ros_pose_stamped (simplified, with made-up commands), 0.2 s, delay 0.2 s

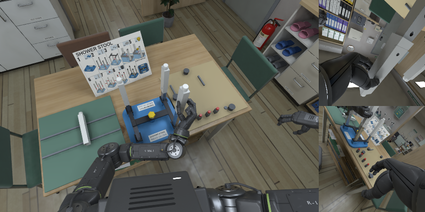R 314 -587 1042, 0 0 -100, 74 67 -1, 52, tips 12 7 104, 20 72 106, 5 72 105, -9 34 56, -18 32 50. L 455 -154 1086, 89 24 39, -26 97 -1, 22, tips 13 -21 104, 20 -55 105, 5 -56 105, -9 -36 47, -18 -35 43. Base. Camera 131 -10 1683, 46 -6 -88, -10 -99 2
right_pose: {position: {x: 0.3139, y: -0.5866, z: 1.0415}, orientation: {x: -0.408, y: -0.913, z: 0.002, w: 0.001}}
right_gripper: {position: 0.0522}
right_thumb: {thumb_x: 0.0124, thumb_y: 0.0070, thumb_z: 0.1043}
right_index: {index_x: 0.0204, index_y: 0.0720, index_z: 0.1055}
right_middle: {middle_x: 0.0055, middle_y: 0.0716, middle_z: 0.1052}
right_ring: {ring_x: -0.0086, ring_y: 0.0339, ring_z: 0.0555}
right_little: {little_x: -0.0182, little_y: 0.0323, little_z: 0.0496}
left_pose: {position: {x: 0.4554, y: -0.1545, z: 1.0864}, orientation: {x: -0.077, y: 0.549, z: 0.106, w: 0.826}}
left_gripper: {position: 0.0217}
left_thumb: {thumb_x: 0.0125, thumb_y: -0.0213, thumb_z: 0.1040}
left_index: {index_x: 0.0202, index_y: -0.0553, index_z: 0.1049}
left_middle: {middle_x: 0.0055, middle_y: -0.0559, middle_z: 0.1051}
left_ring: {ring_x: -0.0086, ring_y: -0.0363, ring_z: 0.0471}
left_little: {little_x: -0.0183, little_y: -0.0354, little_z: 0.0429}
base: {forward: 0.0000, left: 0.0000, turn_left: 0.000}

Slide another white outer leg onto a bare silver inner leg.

right_pose: {position: {x: 0.3140, y: -0.5863, z: 1.0415}, orientation: {x: -0.408, y: -0.913, z: 0.003, w: 0.001}}
right_gripper: {position: 0.0517}
right_thumb: {thumb_x: 0.0126, thumb_y: 0.0069, thumb_z: 0.1042}
right_index: {index_x: 0.0204, index_y: 0.0719, index_z: 0.1055}
right_middle: {middle_x: 0.0052, middle_y: 0.0710, middle_z: 0.1052}
right_little: {little_x: -0.0176, little_y: 0.0325, little_z: 0.0491}
left_pose: {position: {x: 0.4550, y: -0.1541, z: 1.0170}, orientation: {x: -0.075, y: 0.549, z: 0.106, w: 0.826}}
left_gripper: {position: 0.0072}
left_thumb: {thumb_x: 0.0155, thumb_y: -0.0413, thumb_z: 0.0980}
left_index: {index_x: 0.0185, index_y: -0.0437, index_z: 0.1011}
left_middle: {middle_x: 0.0049, middle_y: -0.0469, middle_z: 0.1018}
left_ring: {ring_x: -0.0089, ring_y: -0.0357, ring_z: 0.0469}
left_little: {little_x: -0.0179, little_y: -0.0354, little_z: 0.0428}
base: {forward: 0.0001, left: 0.0000, turn_left: 0.000}
